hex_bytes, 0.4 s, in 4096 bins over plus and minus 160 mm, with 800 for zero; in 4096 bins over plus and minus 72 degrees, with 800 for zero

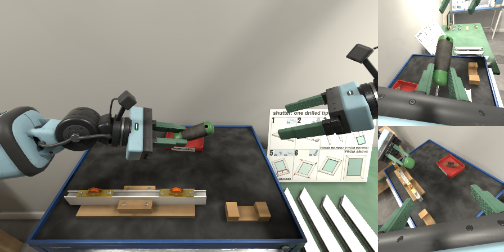R 224 221 309, -70 59 40, 52 3 86, 110. L -21 274 312, 92 31 24, 13 33 -93, 27. Base. Head 0 38. Camera 480, 0 61 79, 100 0 0

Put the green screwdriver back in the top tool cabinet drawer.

7398D46BF73B7AC876009800800800800800800FFF800800800800800
